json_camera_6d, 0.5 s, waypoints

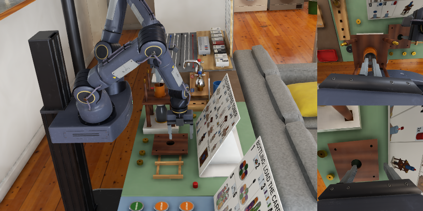R 99 134 1615, 7 88 47, 99 -3 -10, 80. L 2 -126 1713, 7 88 47, -21 47 -86, 11. Base. Camera 933, -7 -88 -46
{"right": {"position": [0.099, 0.134, 1.615], "rotation": [0.080, -0.471, 0.879, 0.994, -0.025, -0.105], "gripper": 0.080}, "left": {"position": [0.002, -0.126, 1.713], "rotation": [0.975, 0.039, -0.219, -0.211, 0.469, -0.857], "gripper": 0.011}, "base": [0.000, 0.000, 0.000]}

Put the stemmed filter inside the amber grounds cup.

{"right": {"position": [0.098, 0.134, 1.615], "rotation": [0.080, -0.471, 0.879, 0.994, -0.026, -0.105], "gripper": 0.080}, "left": {"position": [0.004, -0.093, 1.730], "rotation": [0.975, 0.038, -0.220, -0.211, 0.468, -0.858], "gripper": 0.000}, "base": [0.000, 0.000, 0.000]}
